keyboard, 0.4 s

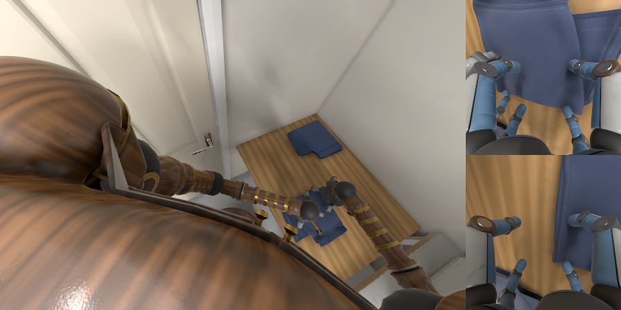R 565 928 201, 32 94 15, -90 24 37, 132, tips 0 -72 179, 78 0 178, -1 79 178, -72 0 179. L 393 928 122, 32 94 15, -30 25 -92, 131, tips 0 78 179, 73 0 179, 0 -73 179, -77 0 179. Base. Camera 972, 0 89 45, 100 0 0

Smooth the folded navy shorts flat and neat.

R> d1 r1 w5 z17 thumb 0 -5 0 index 3 0 1 middle 1 0 0 ring -5 0 0 L> d1 r1 w5 z15 thumb 0 3 -1 index 4 0 0 middle 0 -4 0 ring -5 -1 -1
